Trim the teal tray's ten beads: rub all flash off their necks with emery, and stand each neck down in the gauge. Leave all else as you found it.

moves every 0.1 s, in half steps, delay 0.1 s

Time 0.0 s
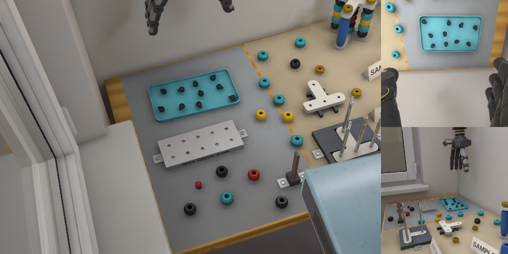C551 R490675477500600500402500481153t500408676i530590678m500590678r470590678e562547408

hold
Ri500503499r500503499
Ri500513494r500513494
Ri500520490r500520490
Ri500528482r500528482
Ri500522485r500522485
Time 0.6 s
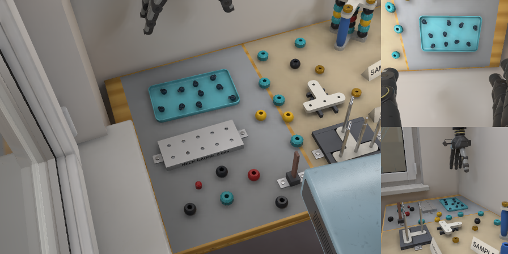C551 R490675477500600500402500481153t500408676i530605672m500590678r470605672e562547408

Ri500515489r500515489
Ri500508494r500508494
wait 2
Rt500504500m500497500
Rt500507500m500493500
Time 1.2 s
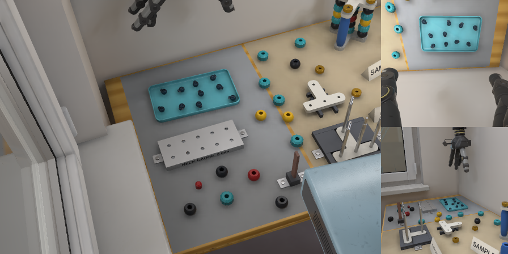C551 R490675477500600500402500481153t500407676i530624658m500590678r470624658e562547408

Rt500510500m500490500
Rt500511500m500489500
Rt500510499m500489499
Rt500508499m500489499
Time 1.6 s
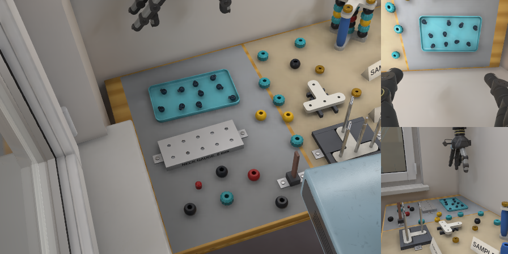C551 R490675477500600500402500481139t500417676i530624658m500580679r470624658e562547408

Rt500507499m500490499
Rt500506500m500490500
Rt500507500m500489500
Rt500507500m500488500
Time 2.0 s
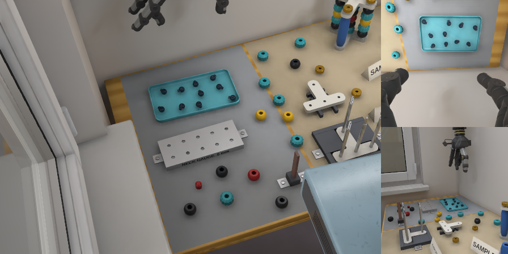C551 R490675477500600500402500481117t500426676i530624658m500567678r470624658e562547408

Rt500508500m500488500
Rt500509500m500488500
Rt500509500m500488498
Rt500509500m500488492
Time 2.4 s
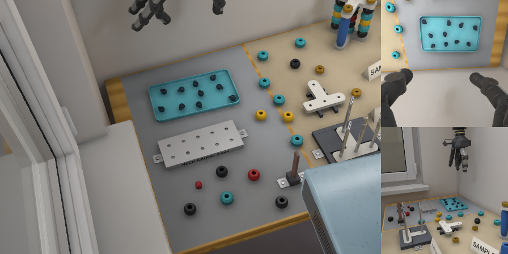C551 R490675477500600500402500481096t500434676i530624658m500553678r470624658e562547408

Rt500509500m500488488
Rt500509500m500489485
Rt500510500m500490489
Rt500509497m500490494
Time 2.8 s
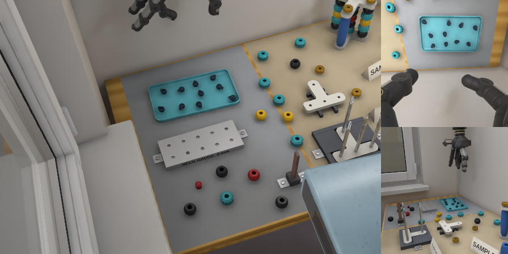C551 R490675477500600500402500481070t500444676i530624658m500537666r470624658e562547408

Rt500511492m500490498
Rt500511487m500490499
Rt500511484m500489500
Rt500510488m500495500
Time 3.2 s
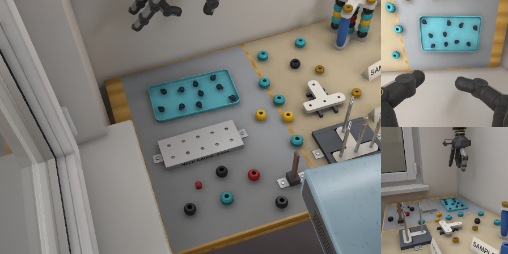C551 R490675477500600500402500481045t500457670i530624658m500525660r470624658e562547408

Rt500509493m500495500
Rt500507498
Rt500506500
Rt500506501
